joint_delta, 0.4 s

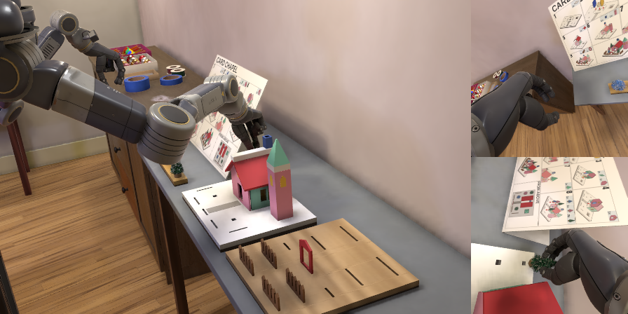R joints 19 62 -80 68 53 -47 -19, 613 -3 91, 28 -15 -95, 46 89 -1, 15, tips 15 29 125, 24 59 126, 7 59 125, -10 41 61, -22 40 55. L joints 107 46 -61 120 48 -94 10, 333 471 223, 0 1 -100, -91 -42 0, 28, tips 15 -25 124, 24 -68 125, 6 -68 125, -10 -40 66, -21 -39 59. Torso joints 618. Base. Camera 136 -1258 635, 30 87 -39, 93 -36 -9

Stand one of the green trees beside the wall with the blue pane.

R496488497485494515494485t500506499i499496499m500498499r500499500l500500500 L500500500500500500500499t500499500i500501500m500501500r500500500l500500500 B500500500
